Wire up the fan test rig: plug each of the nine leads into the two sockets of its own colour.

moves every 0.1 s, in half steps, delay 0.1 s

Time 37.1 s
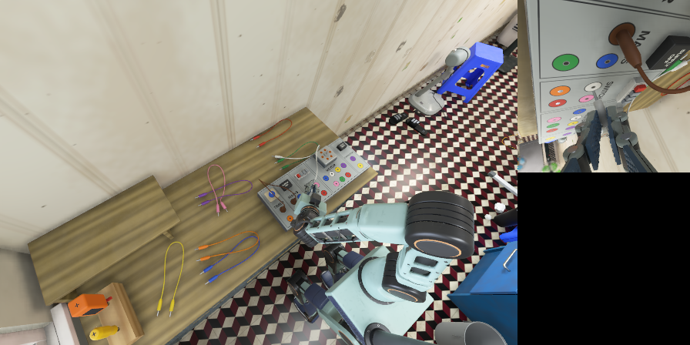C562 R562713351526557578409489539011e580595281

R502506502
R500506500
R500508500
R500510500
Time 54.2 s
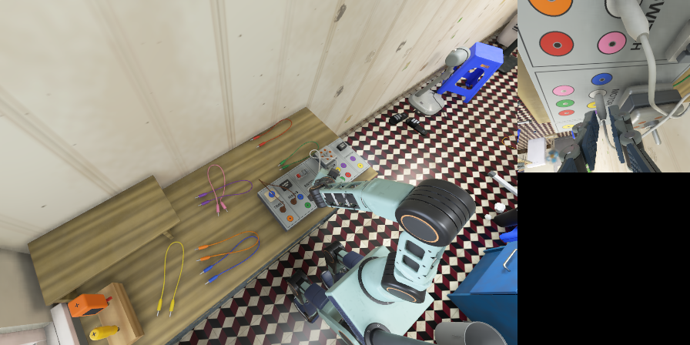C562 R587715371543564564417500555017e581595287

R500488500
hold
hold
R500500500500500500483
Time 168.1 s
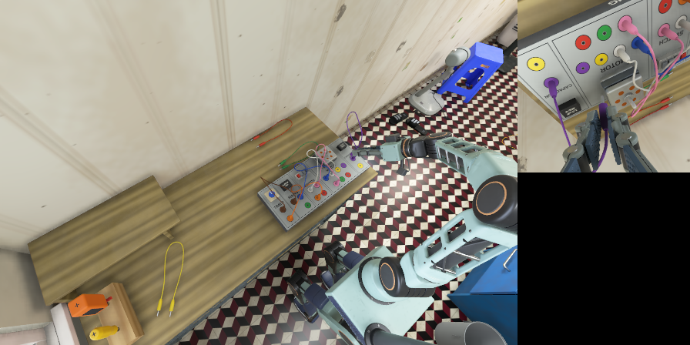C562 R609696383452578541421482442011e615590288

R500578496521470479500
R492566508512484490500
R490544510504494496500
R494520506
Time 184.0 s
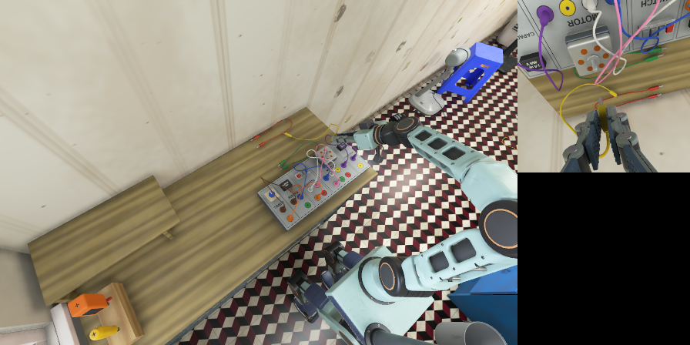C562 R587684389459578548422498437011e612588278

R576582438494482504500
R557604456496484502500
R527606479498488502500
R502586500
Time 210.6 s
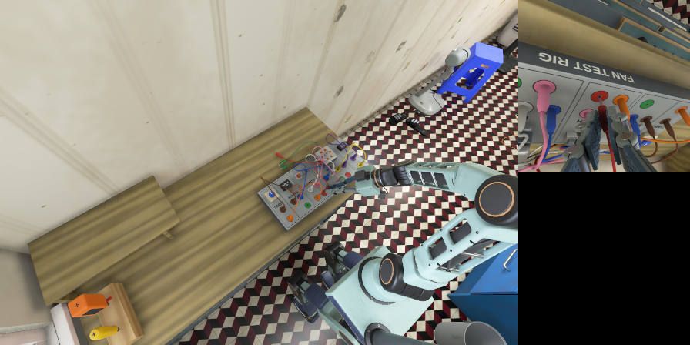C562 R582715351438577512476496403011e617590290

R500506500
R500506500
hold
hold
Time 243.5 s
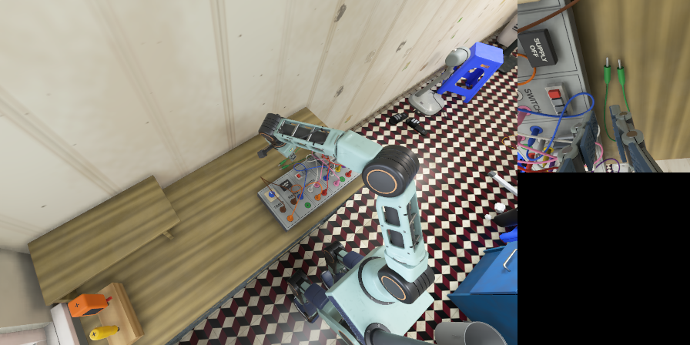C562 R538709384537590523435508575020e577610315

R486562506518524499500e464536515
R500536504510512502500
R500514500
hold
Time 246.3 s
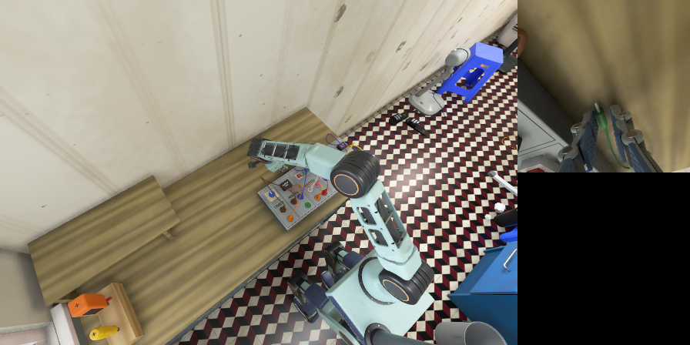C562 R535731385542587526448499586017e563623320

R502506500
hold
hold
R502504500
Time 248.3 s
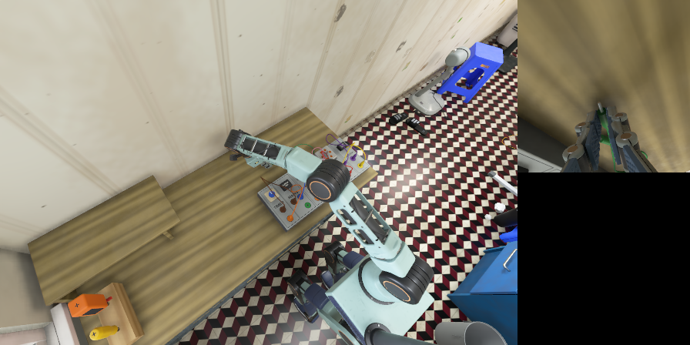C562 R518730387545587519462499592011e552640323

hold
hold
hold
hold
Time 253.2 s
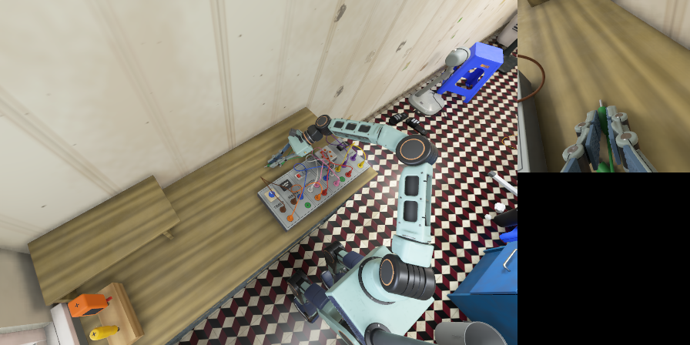C562 R524729390428564474465499594011e623641349

R494388496534486485500
R488380496545482477500e462386425
R488380494549482471500e454390413
R488382494549482467500
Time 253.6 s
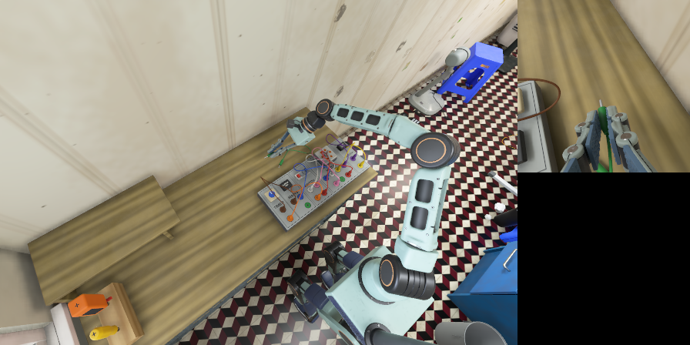C562 R523705389440579487454478586011e618621337

R484382492549480465500
R486384494547478463500
R486380494547476461500
R486378494541474465500
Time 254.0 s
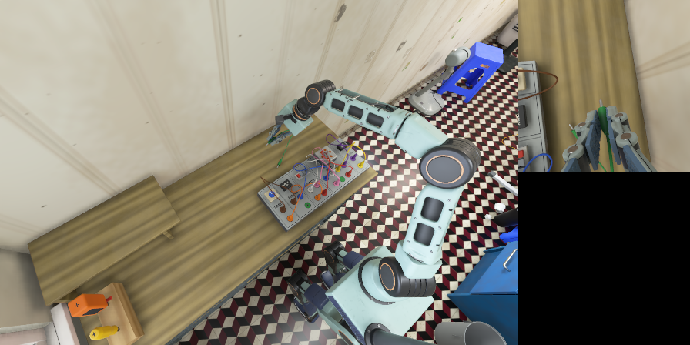C562 R520679388463592512433465566011e606603317

R486378496533472469500
R492382500523472475500
R496378504513468482500e478510511
R506384508508468488500e481518525
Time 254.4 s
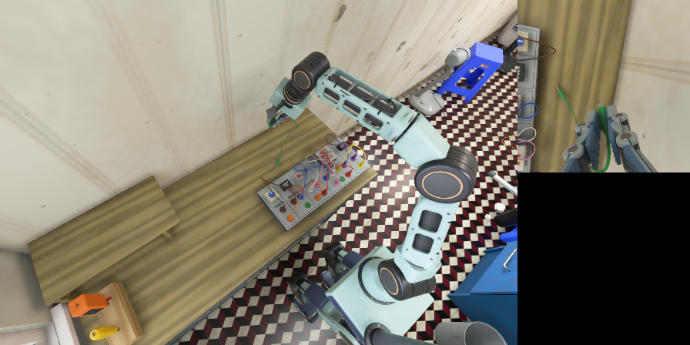C562 R517652387479594527414469541011e597598308

R520394517508468488500e477522529
R537418523508472488500
R553444527506476490500
R567482518504476490500
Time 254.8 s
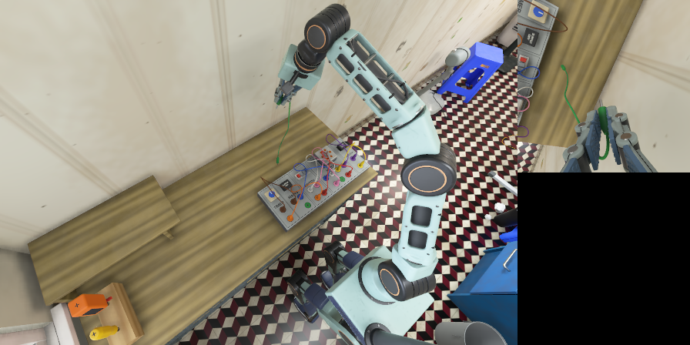C562 R523630391480594529405475519011e593602313

R580516506502474488500
R590544489498472484500
R593564479493468480500
R589576471489466480500
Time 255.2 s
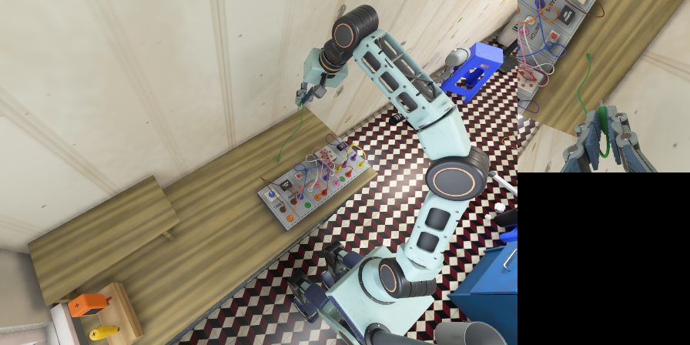C562 R539634391483595526402482501011e603598309

R585582468487464480500
R583582466490464484500
R585582466492464490500
R585580464496464500500
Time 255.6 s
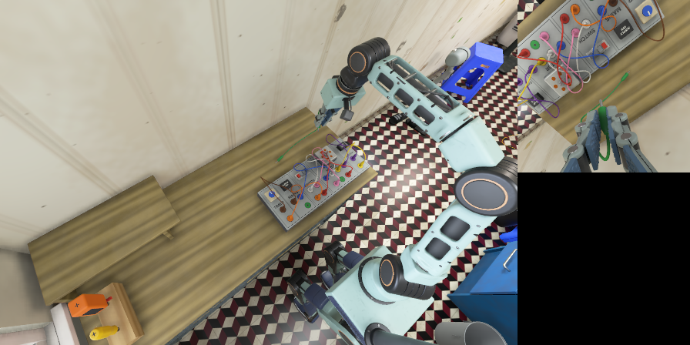C562 R560654384491598516404495472011e612593300

R585580464500464510500
R583578464508464516500
R583578464517464520500
R583578462523466521500
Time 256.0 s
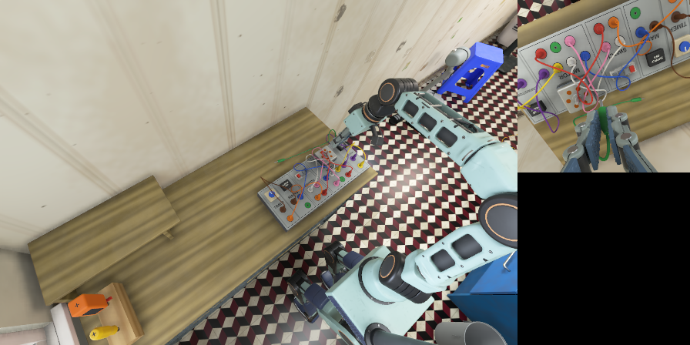C562 R579671376478596516416489447011e615588283

R577574464527470521500
R573574466531470521500
R575578466533470519500
R567586470530472515500
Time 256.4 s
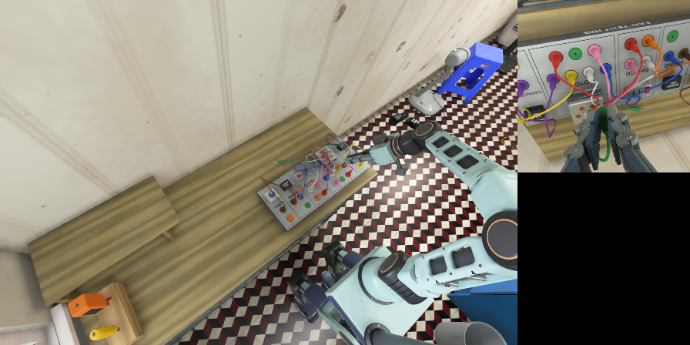C562 R596688369457586528432490427011e610587272

R545598479524474509500
R522596489518480503500e582516558
R500576502510490500500
R488548508
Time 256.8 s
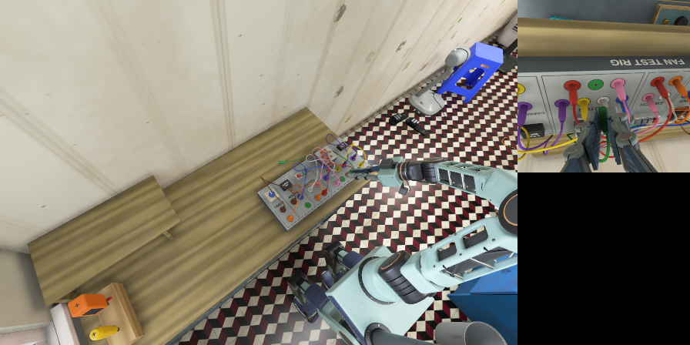C562 R605708365445576534445498417011e625589283

R488524504
hold
hold
hold
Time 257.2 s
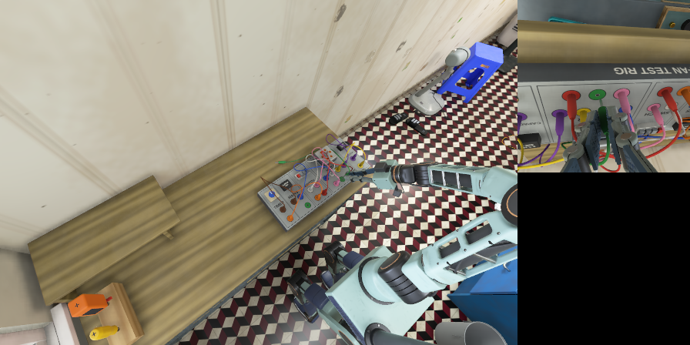C562 R603713366446577535445499416011e630591287

hold
hold
R500502504
R500506506
R500508506
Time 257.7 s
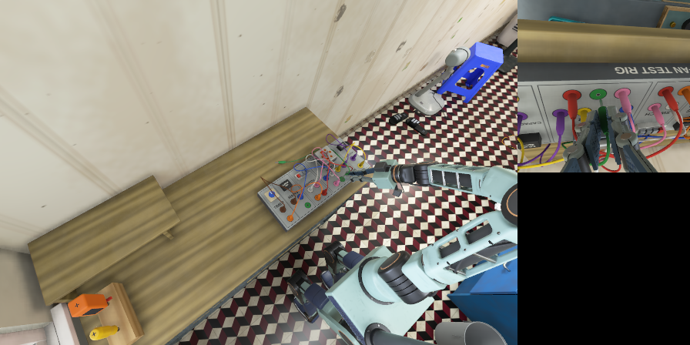C562 R603713366446577535445499416011e630591287

R500508502
R500508500
R500508500
R500508500
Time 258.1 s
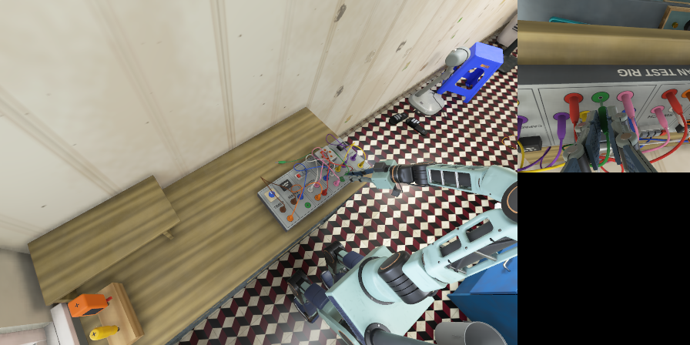C562 R603715367446577535445499416011e632592289

R500508500
hold
hold
R500502500
R500496500
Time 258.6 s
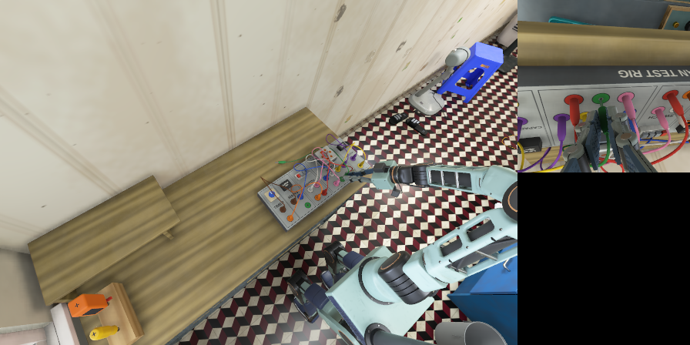C562 R604716367446576535445499416011e633592290

R500490500
R500486500
R500490500
hold
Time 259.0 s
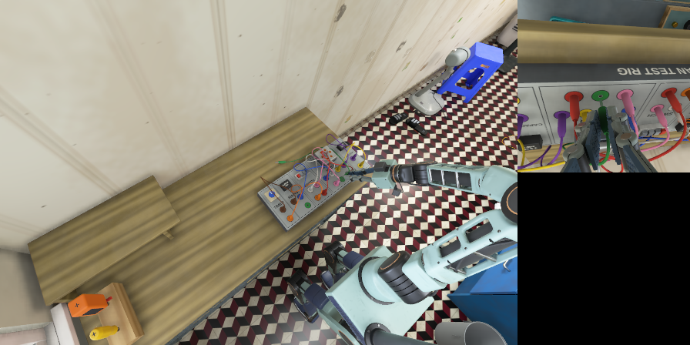C562 R604714367446577535445499416011e631592288

hold
hold
R498502500498500496500
R498504500492500490500
R498504500490500490500
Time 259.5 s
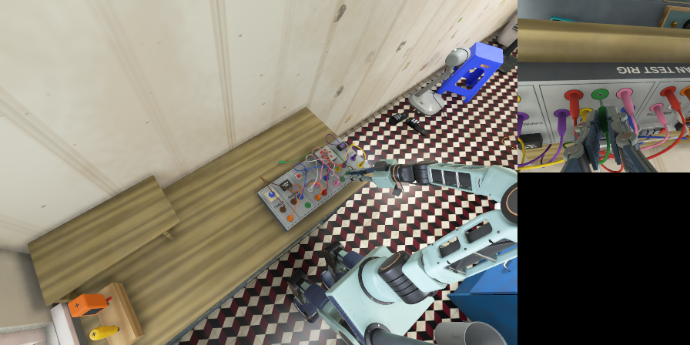C562 R603714367447578534445499416011e630591288

R498506502
R500506502500500498500
R500508500
R500508498
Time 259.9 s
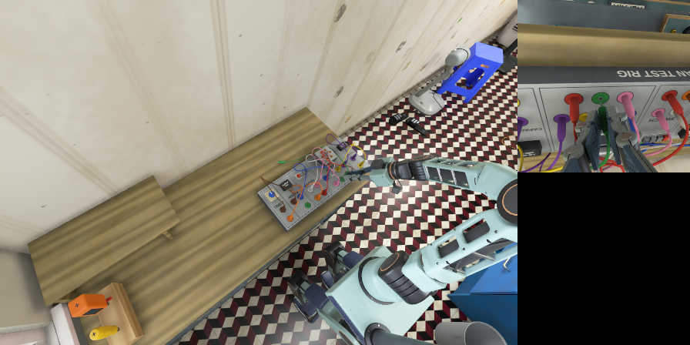C562 R603715367451581531445498416011e629591289

R500508500
hold
R500502500
hold
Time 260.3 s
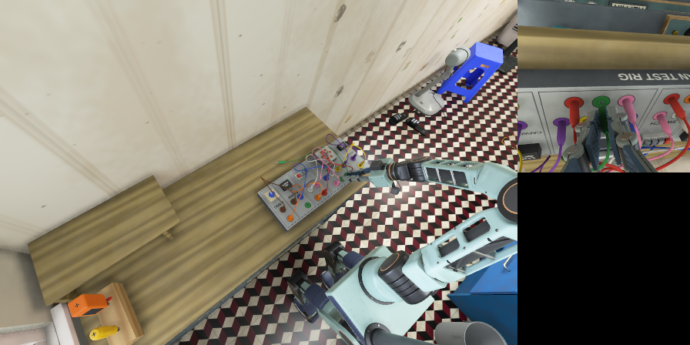C562 R603716367451581531445498416011e630592290

hold
R500502500
R500506500
R500510500
R500512500
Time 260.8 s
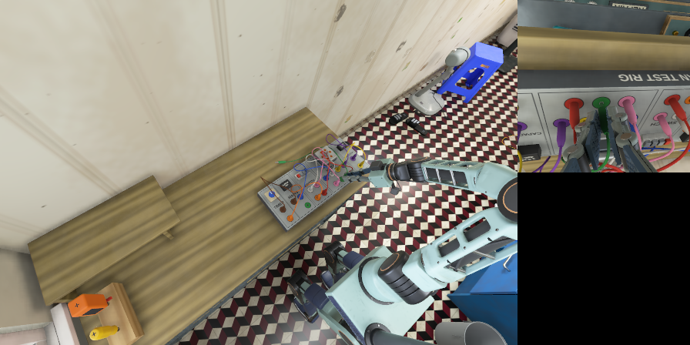C562 R603717367451581531445499416011e630592290

R500512500
R500512500
R502514500
R502516500
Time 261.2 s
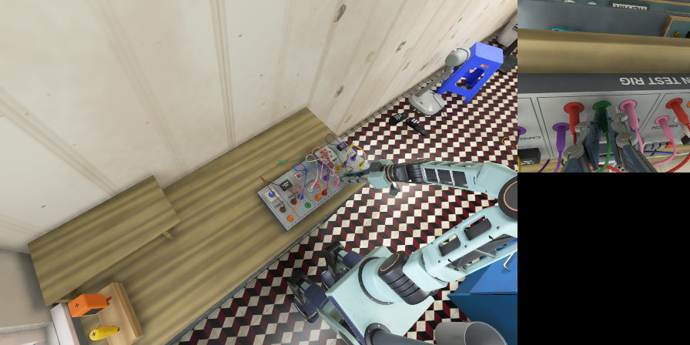C562 R603719367450581531445499416011e632593291

R502516500
R502518498
R502522498
R500502502500500500500
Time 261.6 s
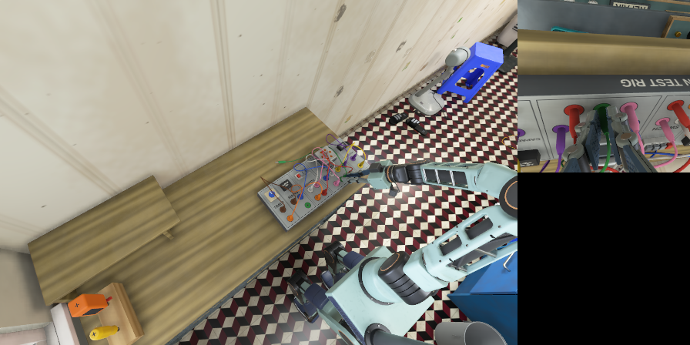C562 R603720367450580532446499416011e633593292

R500498502498500498500
hold
hold
hold
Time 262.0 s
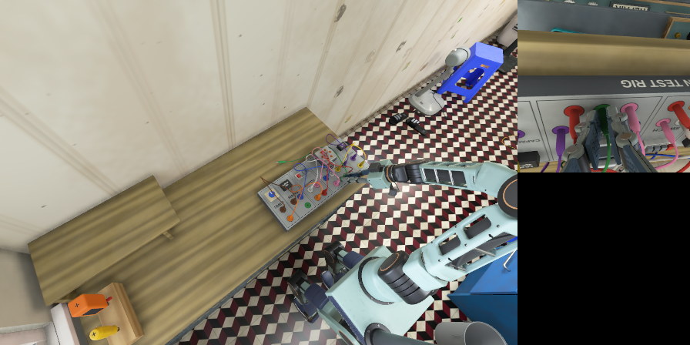C562 R603720367450581531446499416011e633593292

hold
R502498500500500500510
R502498500498500498509
hold
hold
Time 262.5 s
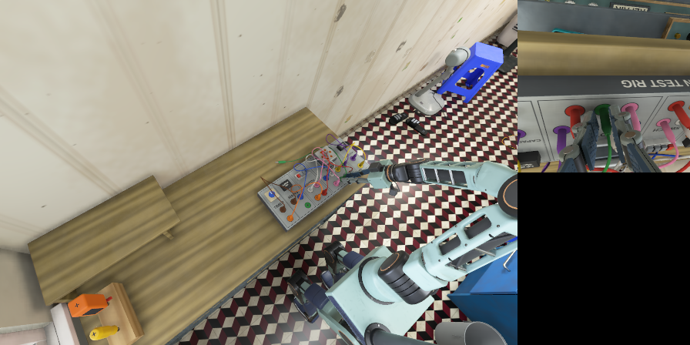C562 R603720367451582530446498416020e633593292

hold
R506482494500502500500
R516450488498504500500
R514426488488514498500
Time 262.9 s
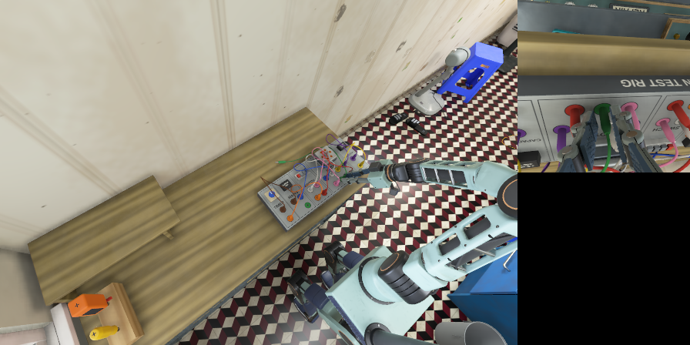C562 R604718367451582530445498416020e631592291

R500420498474530497500
R484424506466540491500
R474440513464540485500
R469448519463542481500
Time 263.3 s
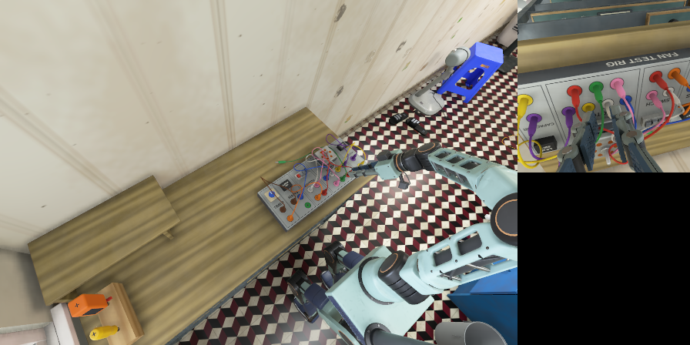C562 R605703366457587527433490427020e617588279

R465456521465544479500
R457458525469548479500
R449464529473552477500
R443474532477554479500
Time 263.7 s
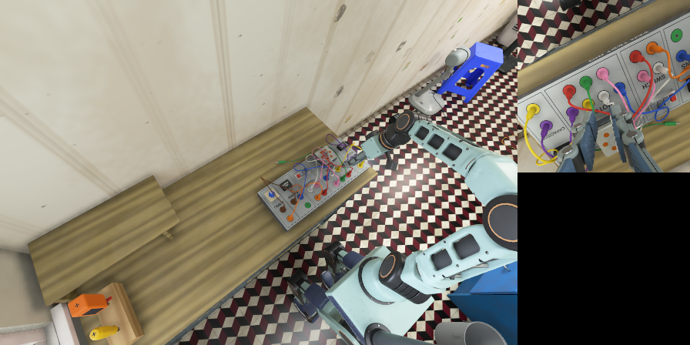C562 R596691370481598510409486460020e615588282

R437482534482558487500
R433490536488562494500
R431498536494564500500
R433504536496562504500
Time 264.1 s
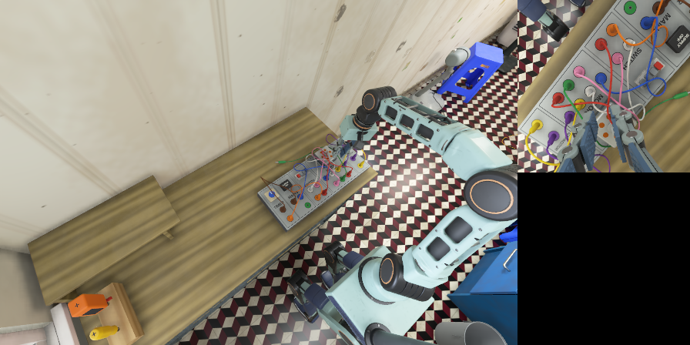C562 R582686378495600500400495503020e615592298

R437514534494560512500
R443524534493560520500
R451534529491558526500
R457540525487554528500e517520538
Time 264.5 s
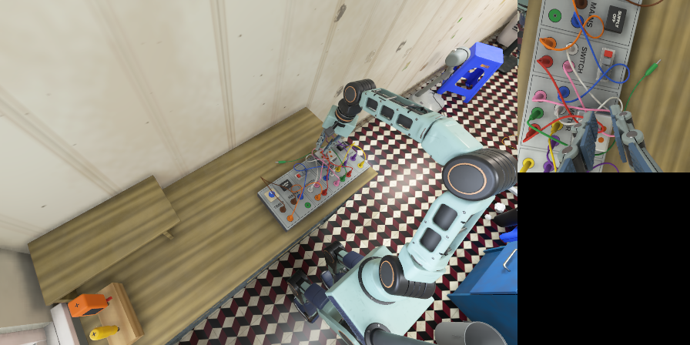C562 R568689385487599498413490548020e612597308

R463548523483552530500
R469554521481552531500
R472558517479552531500
R474562517477550529500
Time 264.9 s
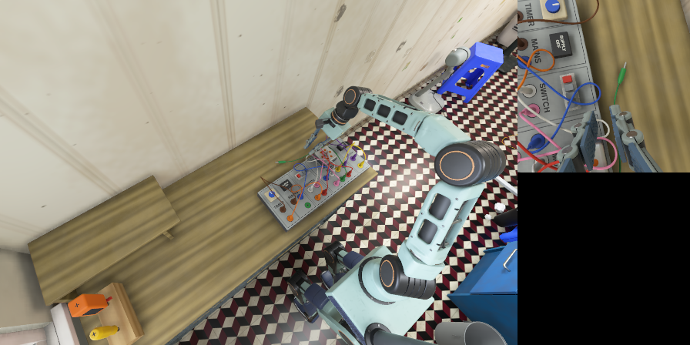C562 R559700390465594495443483580020e616602318

R476566517475550527500
R476564515475546521500
R480560509478536515500
R484548504484524508500
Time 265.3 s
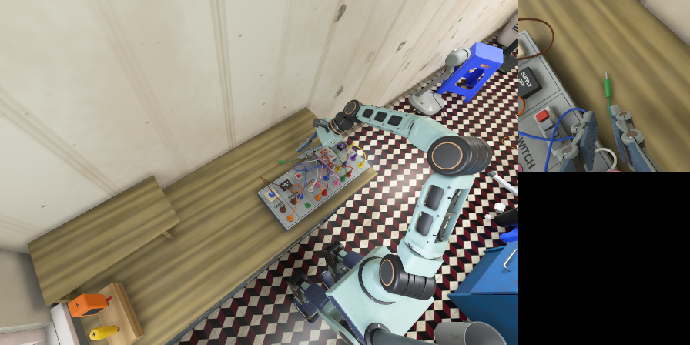C562 R554714394446584494479494598020e620610327

R494526500492512504500
hold
hold
hold
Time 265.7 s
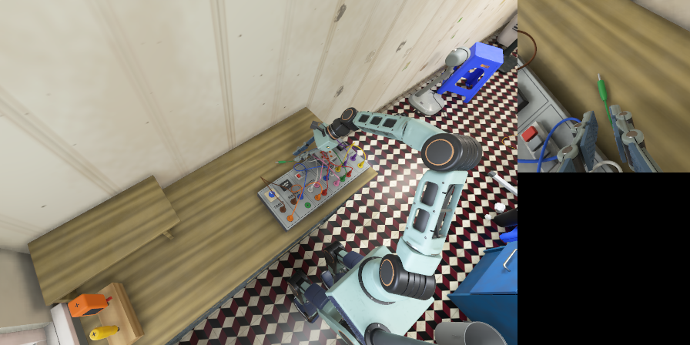C562 R552720394442581494490501600020e620614331

R474516499
R448532497
R442540498500502500500
R456538497
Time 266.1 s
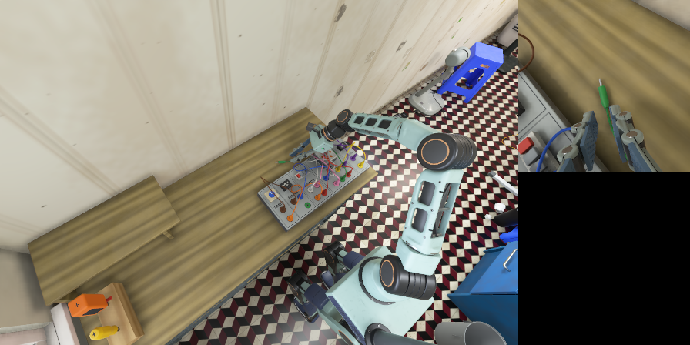C562 R546724394442581494490501600020e618616333

R472532497
R482526499
R492512500
hold
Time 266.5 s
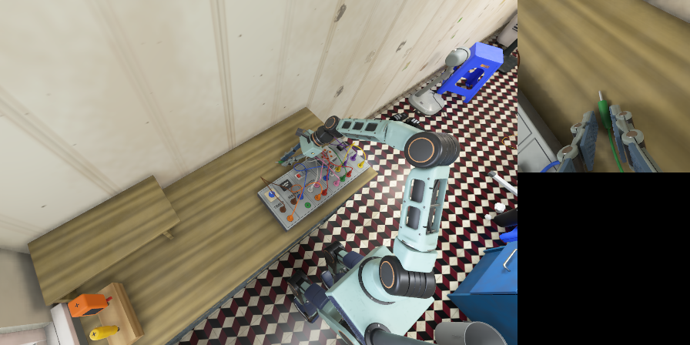C562 R539730393442581494491501600020e614619337

hold
hold
Re480496497
Re460490491
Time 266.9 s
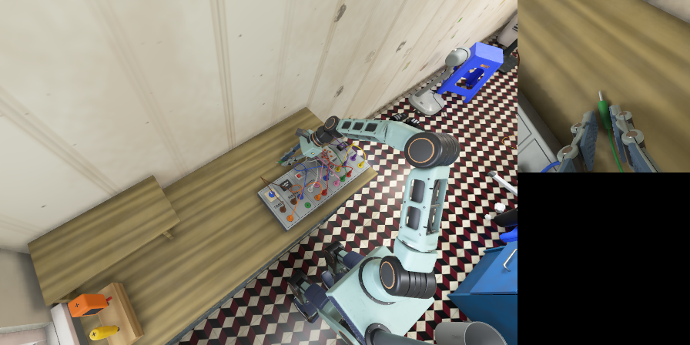C562 R539730393442581494491501600020e614620337

Re454490489
Re454492489
Re454494489
Re454496489
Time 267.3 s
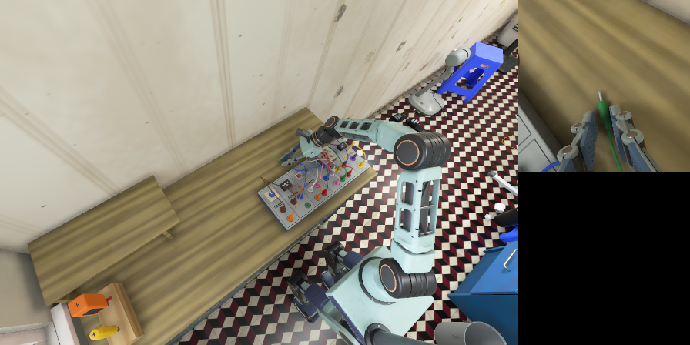C562 R539731393442581494491501600020e605617334

Re452498489
R496504500500500500490e452500489
R496504500500500500490e468500493
R496502500500500500490
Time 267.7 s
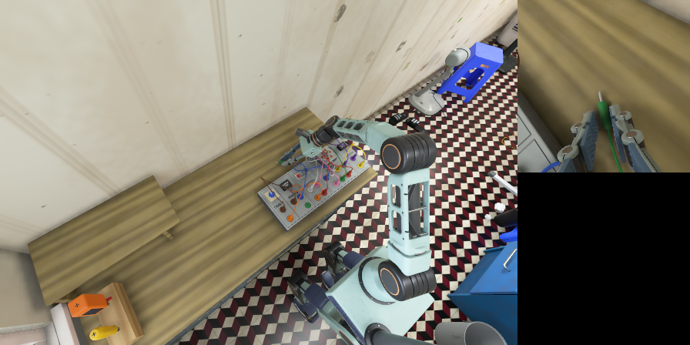C562 R539731393442581494491501600016e595617332

R500502500502500500494
R500502500502500500494
R500502500500500498494
R500498502
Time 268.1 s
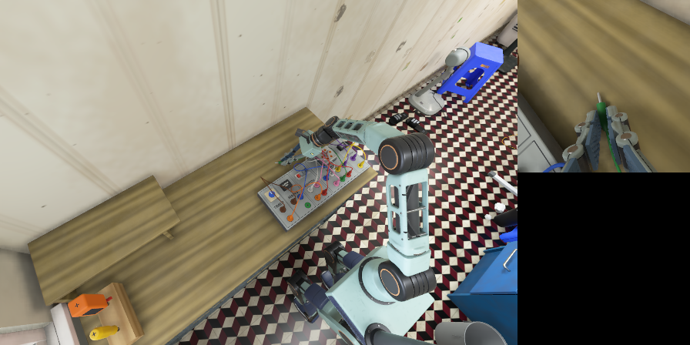C562 R539731393442581495491500600011e594616331

R506472504500500498500
R512438508502498496500
R524410513504492488500
R535398521505486482500
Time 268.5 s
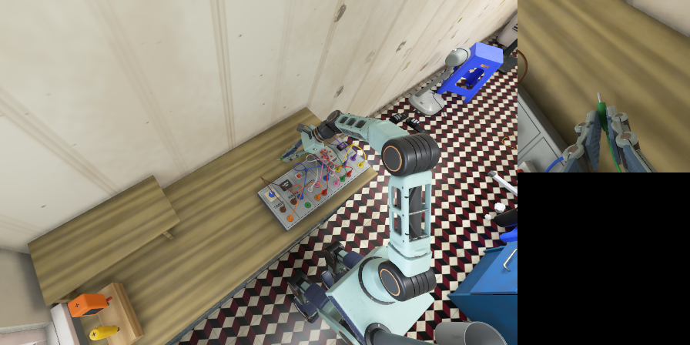C562 R541722394444583495490499599011e594614329

R543396525505482480500
R547396525505482478500
R549394521507482478500
R550394517507482478500
